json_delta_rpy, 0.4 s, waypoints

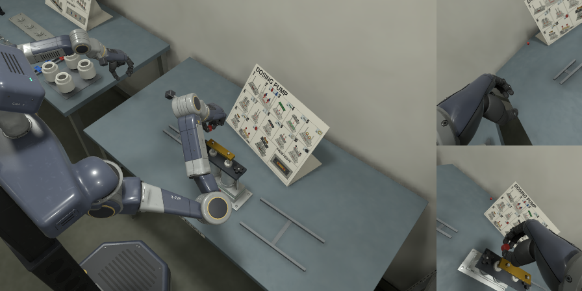R 530 -168 1140, 0 0 -100, 100 3 0, 9, tips 15 33 124, 24 59 126, 6 56 125, -10 43 56, -22 42 51. L 520 302 1108, 0 0 -100, -98 19 0, 32, tips 15 -23 124, 23 -70 125, 6 -71 125, -10 -40 66, -21 -39 59. Base. Camera -73 -745 2123, 45 40 -79, 66 -75 0

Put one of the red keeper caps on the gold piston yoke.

{"right": {"position": {"x": -21.5, "y": -37.4, "z": 16.6}, "rotation": {"roll": -0.1, "pitch": 0.4, "yaw": -1.5}, "grip": 0.00, "thumb": {"thumb_x": 2.2, "thumb_y": 13.6, "thumb_z": -4.0}, "index": {"index_x": -1.8, "index_y": -8.4, "index_z": -3.0}, "middle": {"middle_x": -0.2, "middle_y": -4.3, "middle_z": -2.0}, "ring": {"ring_x": -0.3, "ring_y": -0.5, "ring_z": 0.3}, "little": {"little_x": 0.4, "little_y": 0.0, "little_z": 0.0}}, "left": {"position": {"x": -0.1, "y": -0.1, "z": 0.1}, "rotation": {"roll": 0.1, "pitch": 0.0, "yaw": 0.0}, "thumb": {"thumb_x": 0.6, "thumb_y": 0.4, "thumb_z": -0.7}, "index": {"index_x": 0.0, "index_y": -0.1, "index_z": 0.0}, "middle": {"middle_x": 0.0, "middle_y": -0.1, "middle_z": 0.0}, "ring": {"ring_x": 0.0, "ring_y": -0.2, "ring_z": -0.1}, "little": {"little_x": 0.2, "little_y": 0.1, "little_z": 0.0}}}
